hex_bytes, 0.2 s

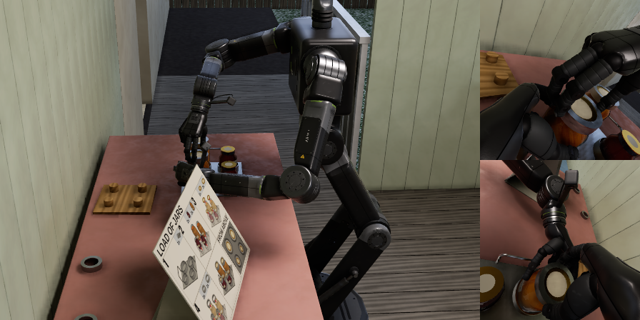R -133 899 1864, 0 100 1, -36 1 -93, 65, tips 16 7 125, 24 87 125, 6 88 125, -10 42 57, -22 41 51. L -137 949 1856, 32 41 86, 94 0 -35, 72, tips 16 -3 125, 23 -90 125, 7 -90 125, -10 -43 56, -22 -42 51. Base. Camera 1026, 0 44 90, 100 -1 0

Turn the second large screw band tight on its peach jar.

7FD8078057F8812C3F7A380080D7FF8008008008008008008008008007FB80D7F3800800800800800800678800800800800800800800800800800800800800800800800800800
